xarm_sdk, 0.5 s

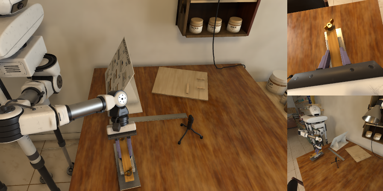R 581 -280 904, 10 -56 -82, -99 -17 -1, 31. Base. Camera 626 -766 1616, 4 76 -65, 100 -5 0
arm.set_servo_cartesian([580.9, -280.3, 903.6, -179.3, -34.4, -80.7])
arm.set_gripper_position(239)
base.move(0.0, 0.0, 0.0)

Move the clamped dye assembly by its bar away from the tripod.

arm.set_servo_cartesian([580.1, -279.3, 909.4, -179.2, -34.9, -80.8])
arm.set_gripper_position(0)
base.move(-98.9, 58.4, 0.0)
